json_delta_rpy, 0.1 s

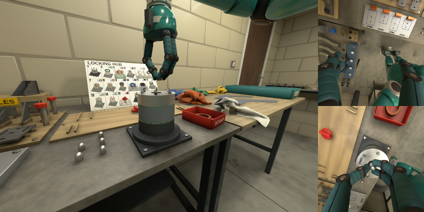R 412 -257 1029, 1 0 -100, -96 -26 -1, 2, tips 0 -9 145, 12 11 146, -12 8 147. L 339 403 1264, 1 0 -100, 0 -100 0, 126, tips 0 75 145, 12 -74 147, -12 -74 147. Base. Head -40 15. Camera 175 -60 1020, 74 -62 -26, -64 -77 0

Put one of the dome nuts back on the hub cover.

{"right": {"position": {"x": -2.4, "y": -6.3, "z": -6.1}, "rotation": {"roll": 0.1, "pitch": -0.1, "yaw": 1.2}, "grip": 0.00}}
